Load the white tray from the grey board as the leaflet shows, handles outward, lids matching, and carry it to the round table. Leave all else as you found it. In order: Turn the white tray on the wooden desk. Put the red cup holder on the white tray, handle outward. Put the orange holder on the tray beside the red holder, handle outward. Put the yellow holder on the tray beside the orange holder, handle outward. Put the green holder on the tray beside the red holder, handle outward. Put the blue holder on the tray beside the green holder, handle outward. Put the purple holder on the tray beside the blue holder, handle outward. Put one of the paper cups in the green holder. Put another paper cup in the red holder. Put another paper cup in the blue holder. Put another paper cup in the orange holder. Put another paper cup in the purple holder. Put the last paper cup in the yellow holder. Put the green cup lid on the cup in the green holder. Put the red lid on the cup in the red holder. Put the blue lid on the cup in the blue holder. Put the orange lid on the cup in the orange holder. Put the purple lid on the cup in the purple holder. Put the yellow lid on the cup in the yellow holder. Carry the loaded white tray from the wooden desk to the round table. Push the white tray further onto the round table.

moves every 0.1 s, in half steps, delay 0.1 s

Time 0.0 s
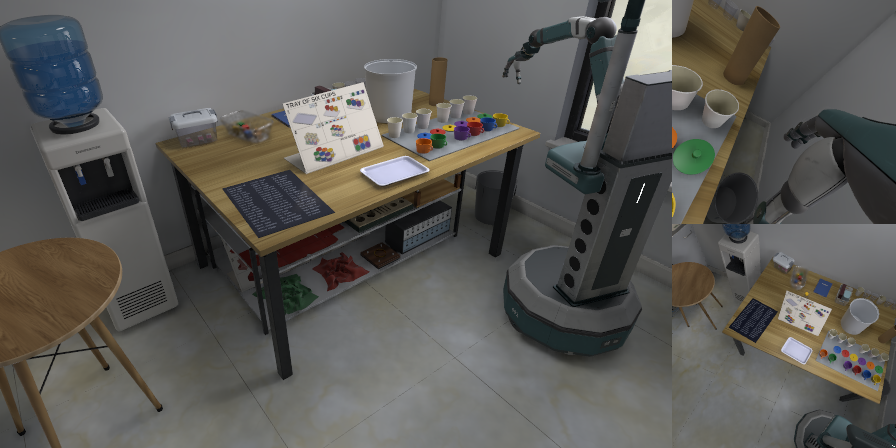C534 R706678823499600500472500596096t515488623i521606624m504606625e743603714

hold
B500500503
B500500510
B500500520
B500500530
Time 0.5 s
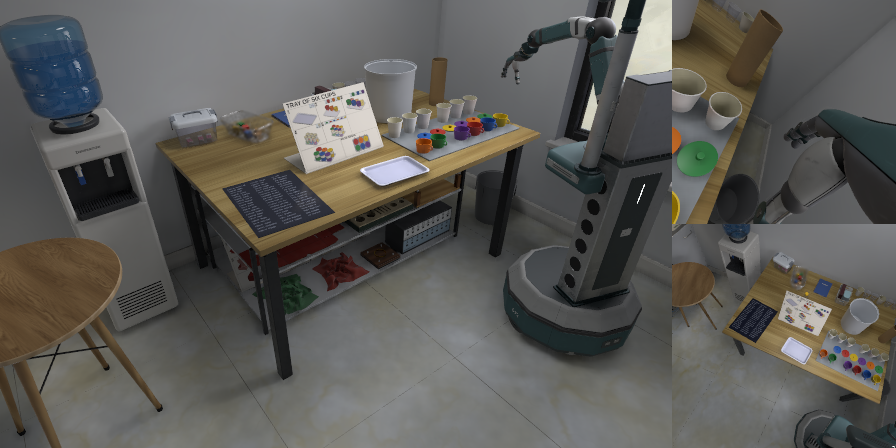C534 R703678822499600500470500595096t515488623i521606624m504606625e742603714

R498500500 B500500539
B500500548
R498500498 B500500556
B500500563
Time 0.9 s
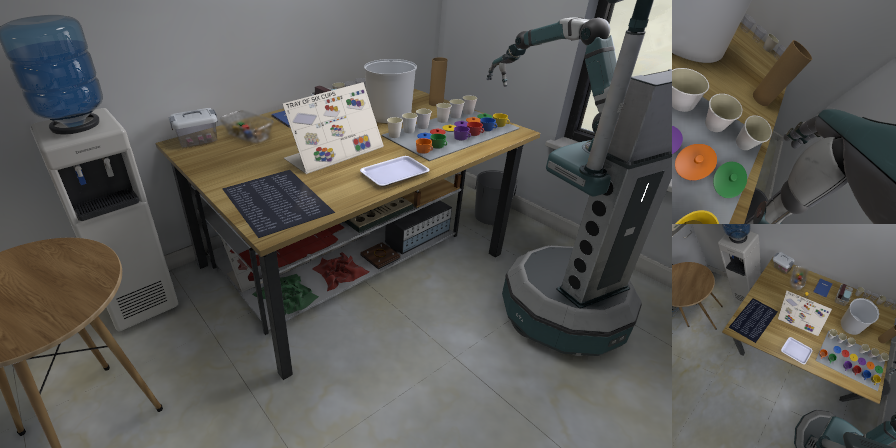C534 R683678813499600500458500591096t515488623i521606624m504606625e736603712

B500500569
B500500573
B500500577
B500500580
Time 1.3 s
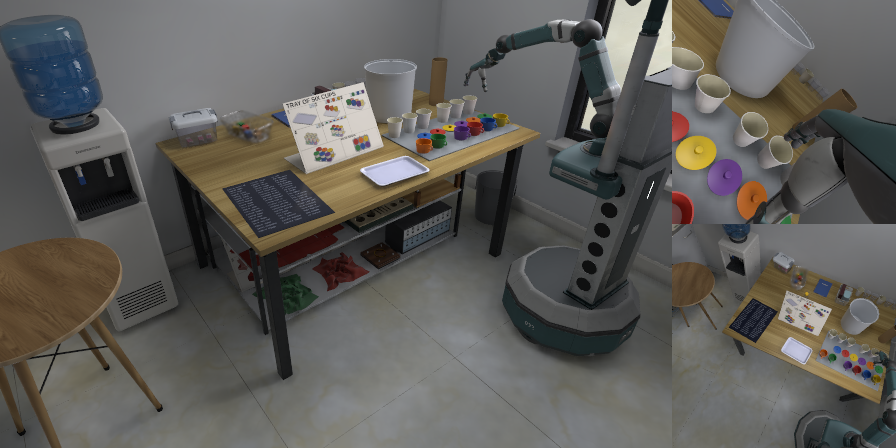C534 R649678790500600500438500578096t515488623i521606624m504606625e724603704

B500500581
B500500581
R500500498 B500500580
B500500578
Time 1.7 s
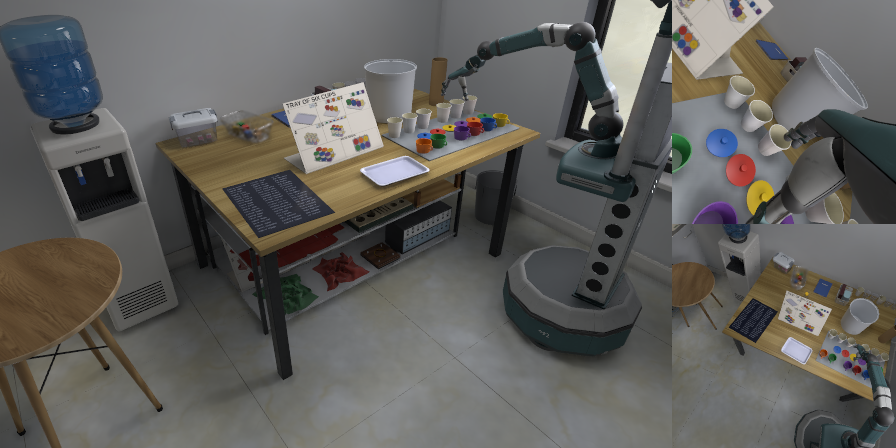C534 R623678764500600499422500563096t515488623i521606624m504606625e716603697

B500500574
B500500569
B500500562
R500500502 B500500556
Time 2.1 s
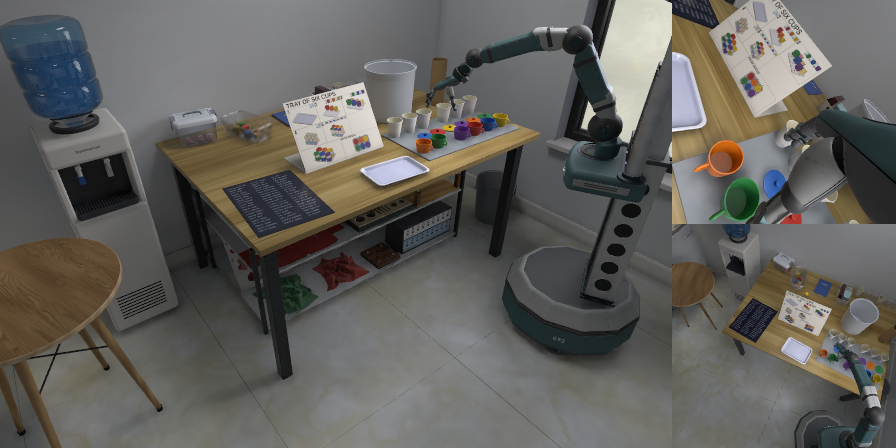C534 R603678729500600499410500543096t515488623i521606624m504606625e708603684

B500500548
B500500539
B500500530
R500500500 B500500520
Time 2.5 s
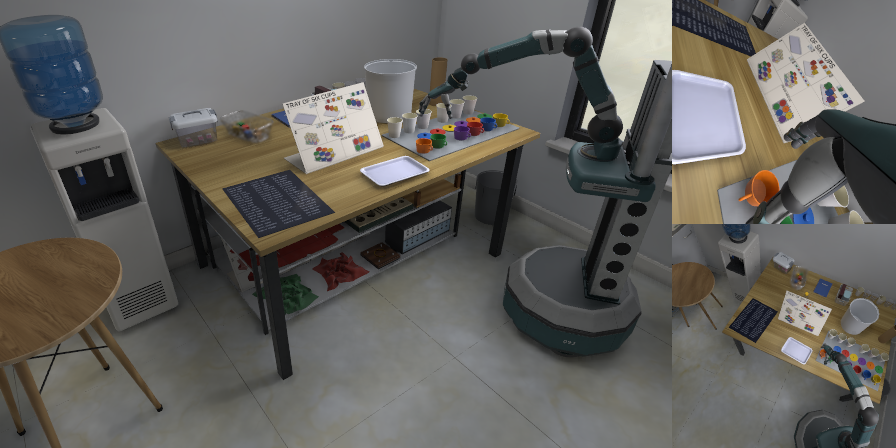C534 R595678709500600499405500531096t515488623i521606624m504606625e705603678

R500500502 B500500510
B504500508
B515500518
B529501535
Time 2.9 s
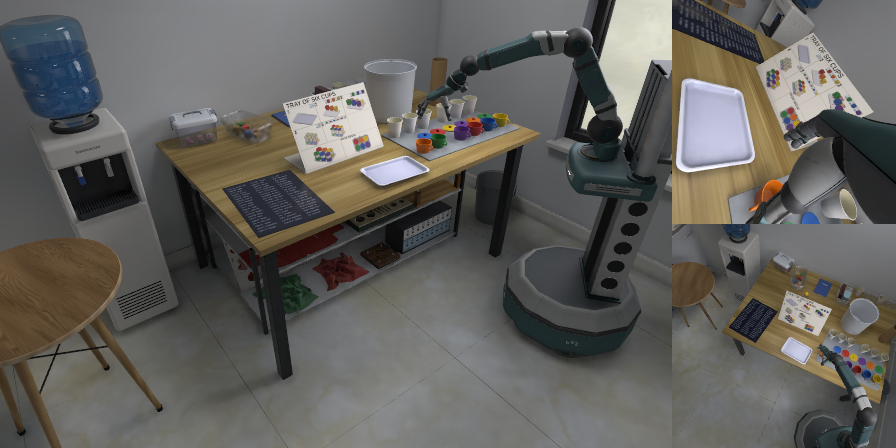C534 R592678703500600499404500528096t515488623i521606624m504606625e702603676

R496502498 B541502550
B550503560
B554503565
R498502498 B553503565
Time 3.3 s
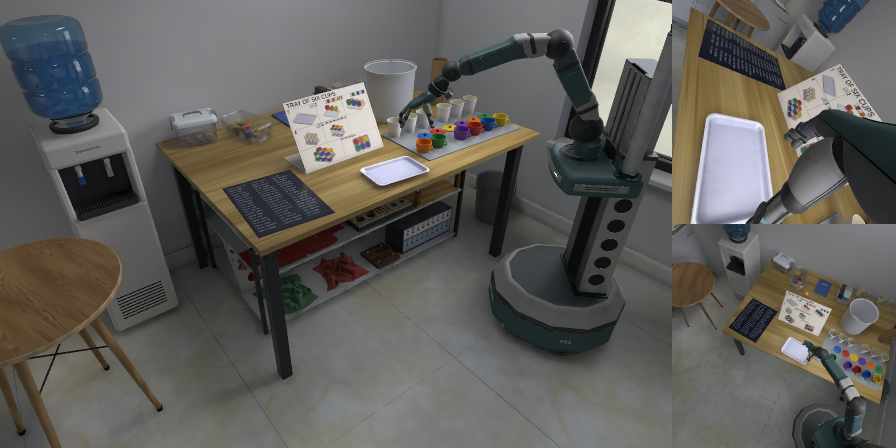C534 R567678678500600499401500511096t515488623i521606624m504606625e681603671

B548503558
R502498500 B539502547
R502498502 B526501531
B512500513
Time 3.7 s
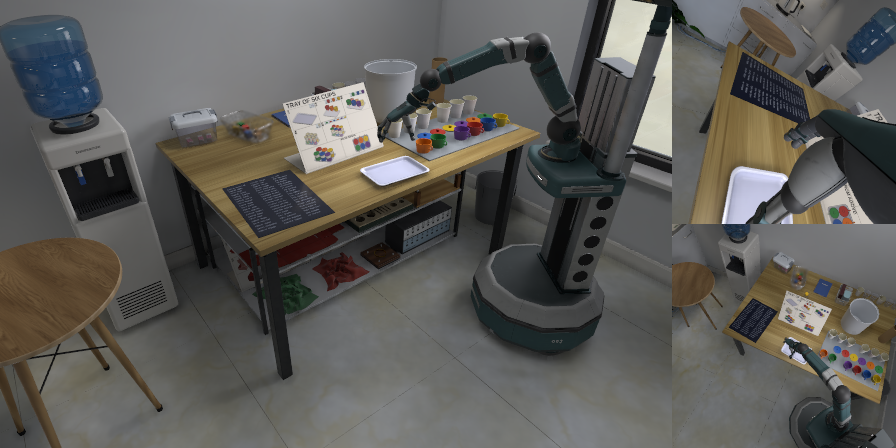C534 R549679654500600499400500496096t515488623i521606624m504606625e663603663

R504496504
hold
hold
hold
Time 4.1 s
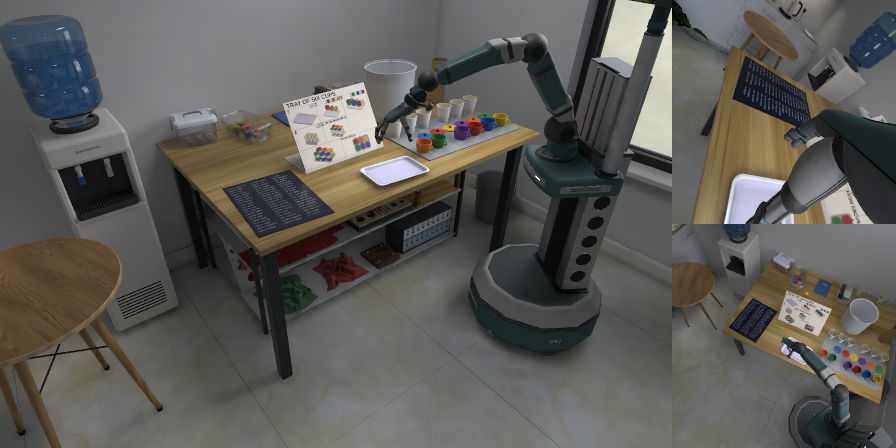C534 R549678654500600500400500496096t515488623i521606624m504606625e663603663

R499504514498508494500t500503501i500498501m500499500
R496510528493516490500t500510503i500493502m500496501
R494512534491518489500t500504501i500496501m500495500
R494512534493518488500t500507502i500496501
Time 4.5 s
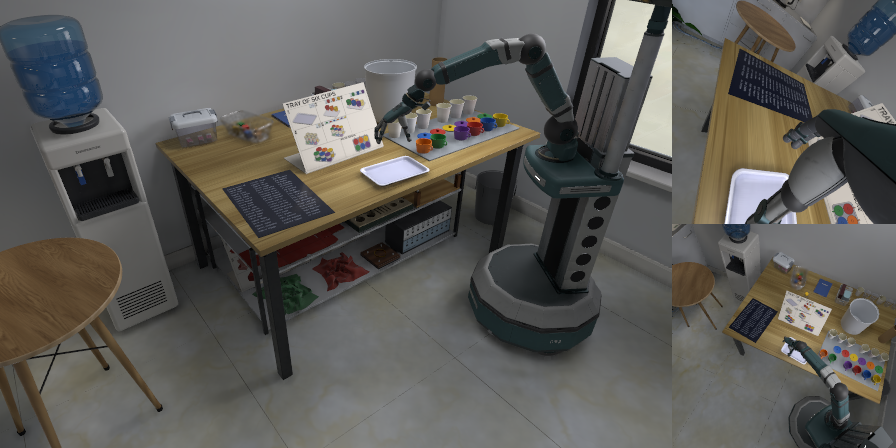C534 R548680657505600496400505503095t515493625i521602626m504604626e661604664

R494512534493518488500t500516502i500490502m500493500
R494512534493518488500t500503500i500496500m500496500
R496512534493518488500t500499499m500495500
R496512534493518488500t500494498m500496500
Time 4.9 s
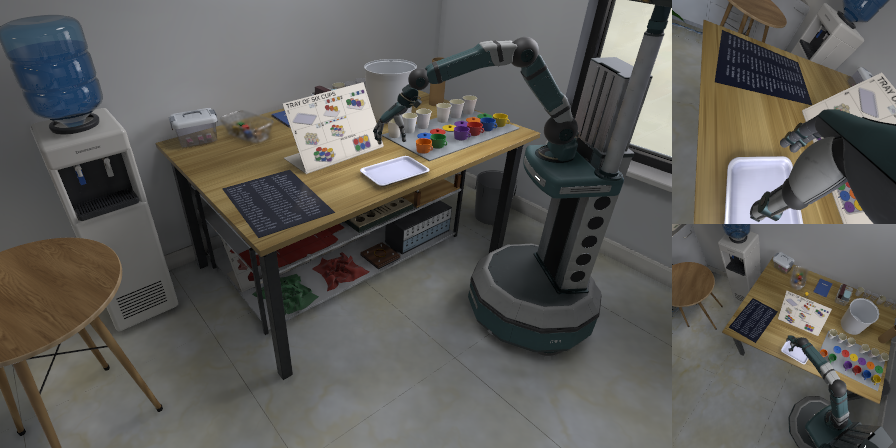C534 R547683665513598489403515518080t515501626i521595626m504597626e656608667

R496512534493520488500t500499499i500499499m500496500
R494512534493520488500i500497500m500495500
R494512534493518488500t500503500i500496500m500496500
R494512534493518488500t500503500i500496500m500495500
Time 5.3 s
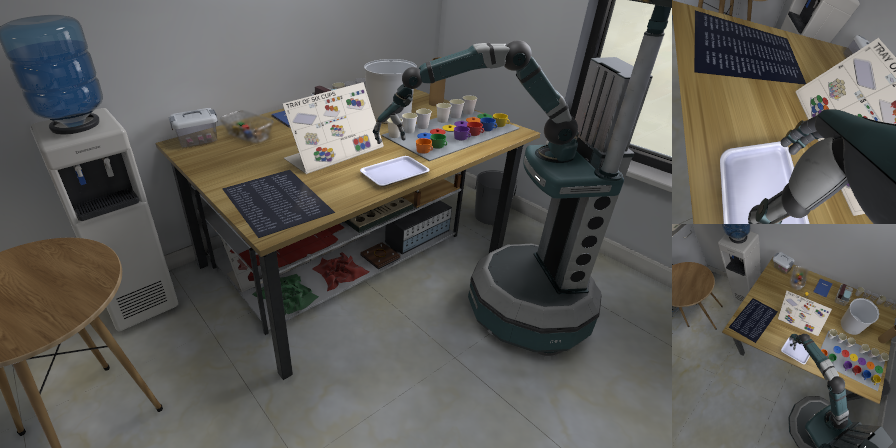C534 R547685671519596482407524529079t515499625i521594626m504593626e652610669

R496512536493520488500t500503500m500496500
R496512536493520488500t500503500i500497500m500495500
R496512534495518490500t500503500i500496500m500496500
R496514534495518490500t500508500i500496500m500495500
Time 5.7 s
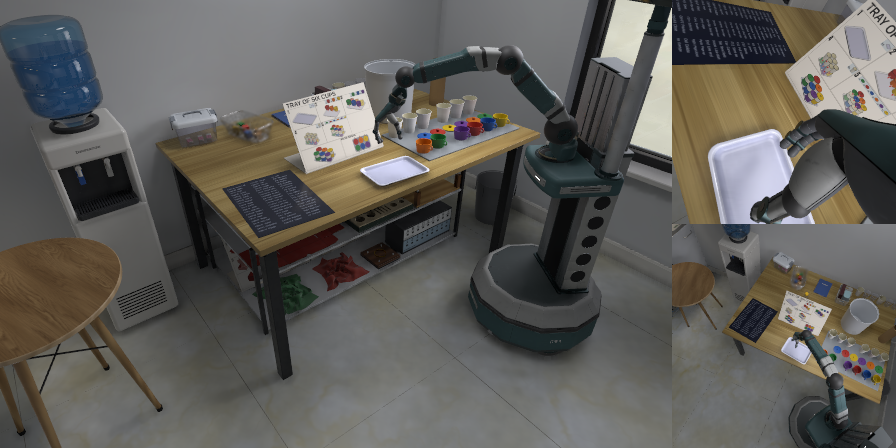C534 R546688679525593474416534542069t515503625i521589626m504587626e646616673

R496514534495520488500t500503500i500496500m500496500
R496512534495520488500t500508500i500496500m500495500
R496512534495520488500t500502500i500496500m500496500
R496512534495520488500t500508500i500496500m500495500
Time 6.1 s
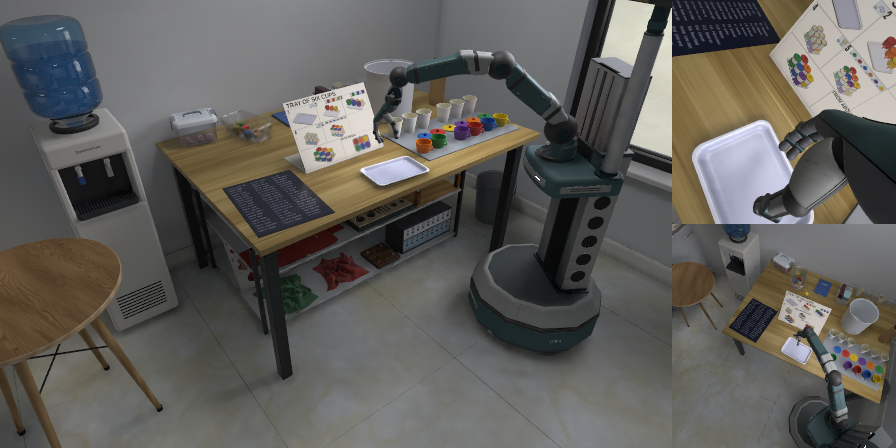C534 R545690686528590466426543552057t515510625i521584626m504581626e641621676

R496514534495518490500t500503500i500496500m500496500
R496514532495518490500t500508500i500495500m500494500
R496512532495520488500t500503500i500495500
R496512534495520488500t500503500i500495500m500495500
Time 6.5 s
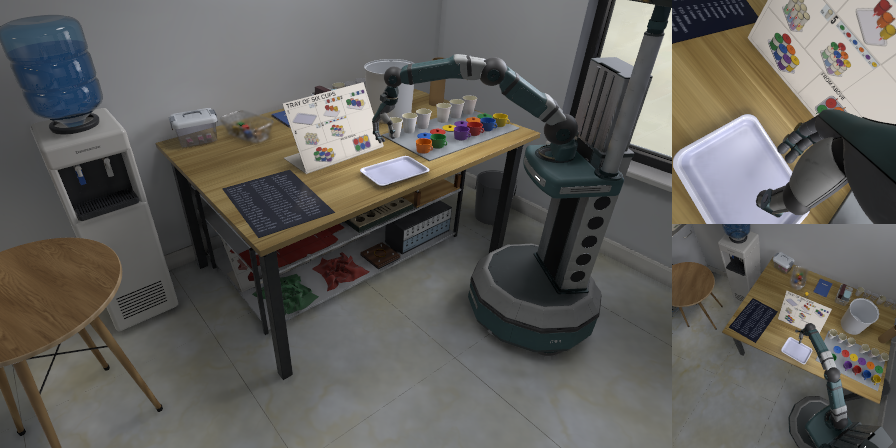C534 R544693693530586458438551560046t515516625i521579626m504575626e636629680

R498514534495518488500t500504500i500494500
R498518532495518488500t500505500i500494500m500495500
R496528532495520488500i500494500
R496540530497518490500t500506500i500495500m500496500
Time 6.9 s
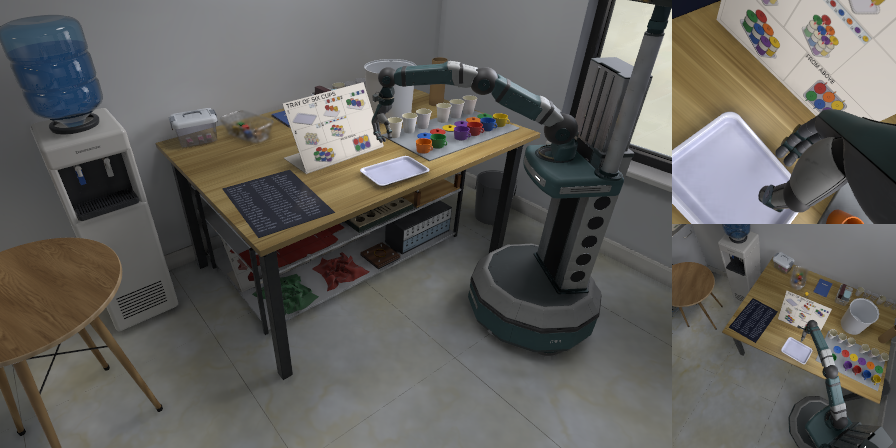C534 R544696699531582452451557566037t515520625i521573626m504571626e632636684

R498558524498514492500t500506499i500496499m500498499
R499570516498510494500t501515496i500490497m500494498
R499568508t500502500i500499500m500499500
R500554502m500501501
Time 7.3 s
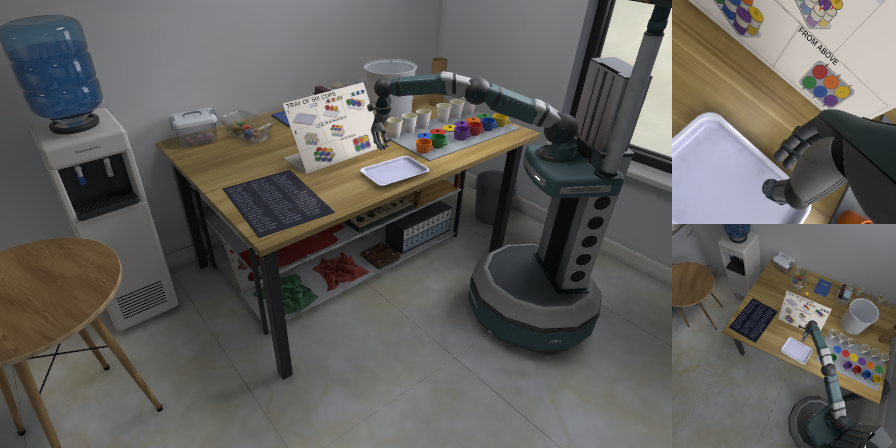C534 R543711703531580448461561569018t516531623i521564624m504566624e627648687

R500528500
hold
hold
hold
hold
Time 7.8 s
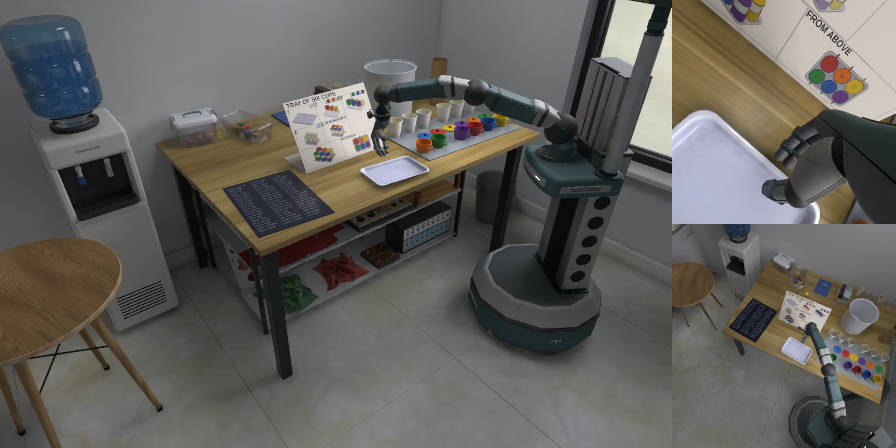C534 R543714703530580448460560569027t515526625i521568625m504568626e627648687

R496516496
R492534493
R492544495
R496540498
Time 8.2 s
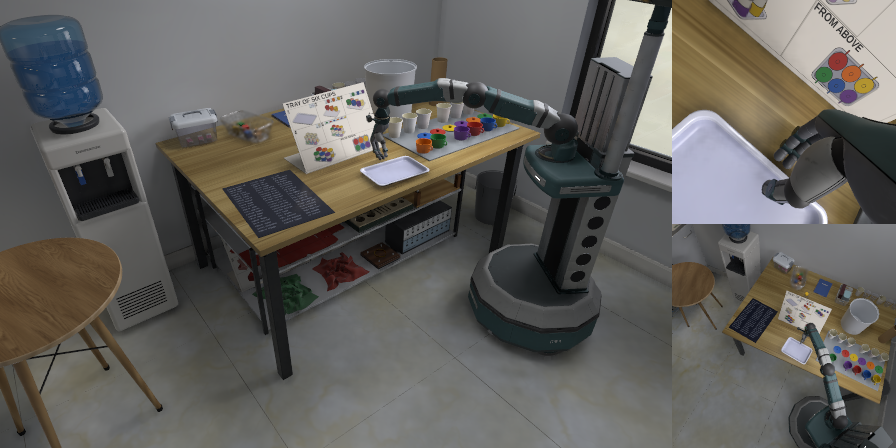C534 R542720702530580448460560569027t515526625i521568625m504568626e626652687

R500526500
hold
hold
R500506500
R500510500m500501500
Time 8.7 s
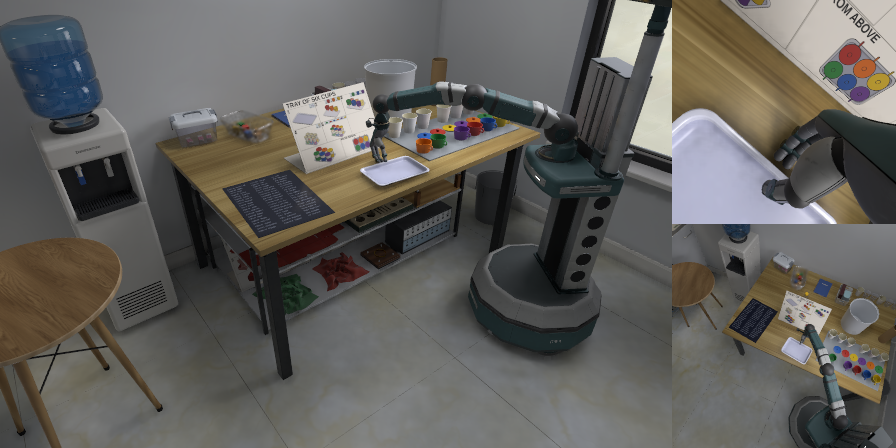C534 R542723702530580448460560569027t515526625i521568625m504568626e626653687

R500510498
hold
Ri500501500m499504501
hold
R502508496m500505501
R505506490500498498500
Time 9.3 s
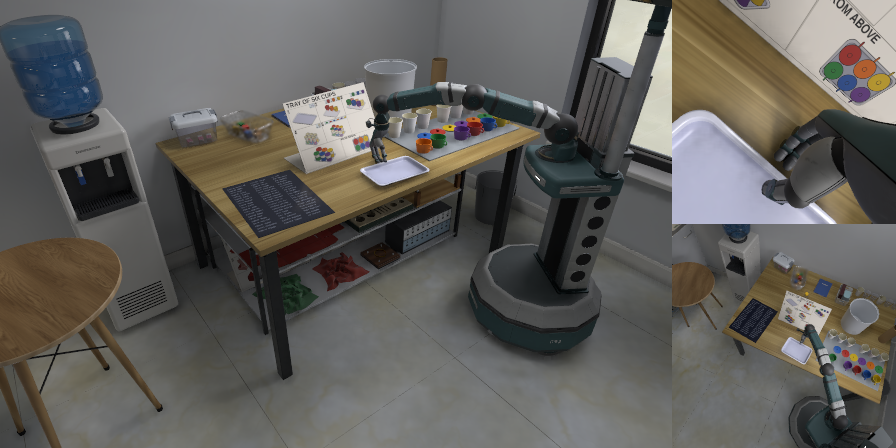C534 R542724702530580448460560569026t515526625i521568625m504566624e626653687

R509506481i500502500m500506501
R510508475500498498500i500501500m500505502
R511508477500498498500t500502499i500499500m500503501
Rt500508498i500496499m500500501
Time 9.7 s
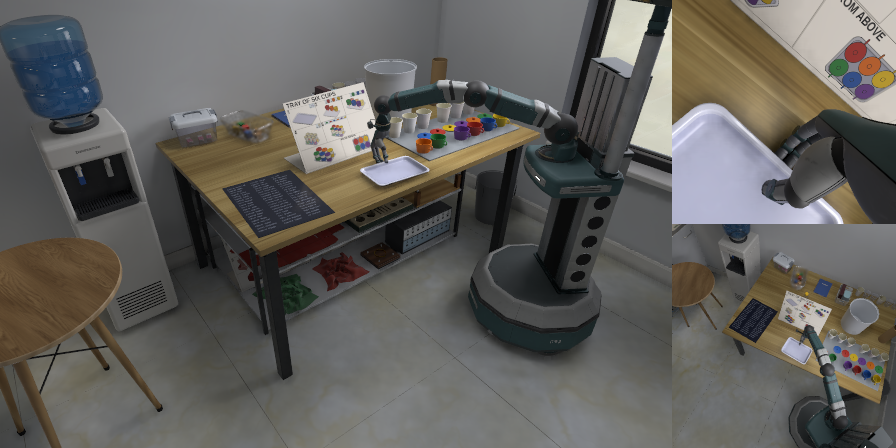C534 R543723699530580448459560569027t515526625i521569625m504568625e627648685

R502512496t501515496i500491498m500497499
R500512500t502523493i500485496m500494498
R500512502t502522492i499486496m500494498
R500512502t502518492i499488496m500496499
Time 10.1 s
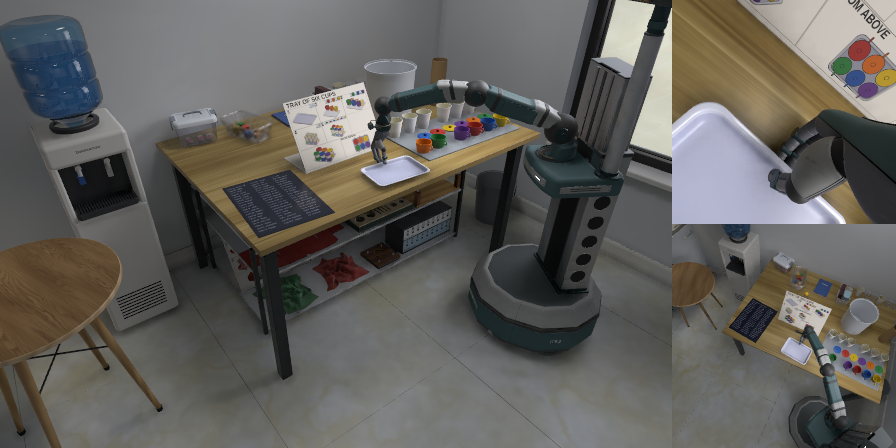C534 R543724699531580448459560569003t516543620i521559623m504562623e627648685

R500510502t502516492i499487495m500497499
R500510502m500499500
R498510504500502498500t502518491i500484493m500496499
R498512504t503520491i500483494m501496500
